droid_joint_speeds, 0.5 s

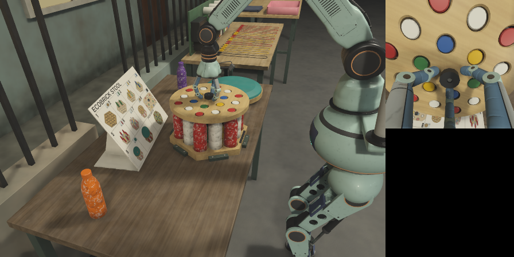R joints -1 30 101 0 43 -82, 498 6 209, 1 0 -100, 12 99 0, 49, tips 0 -32 146, 28 16 146, -28 16 147. Torso joints 298. Base. Camera 186 1024 724, 30 -79 -54, -94 -34 -4

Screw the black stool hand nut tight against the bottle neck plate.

[0.00, 0.00, -0.01, 0.01, 0.01, -1.98, 0.72, 0.000, 0.009, 0.000, -0.008, -0.004, 0.000, 0.009, -0.005, -0.001, 0.000, 0.000, 0.000, 0.000]
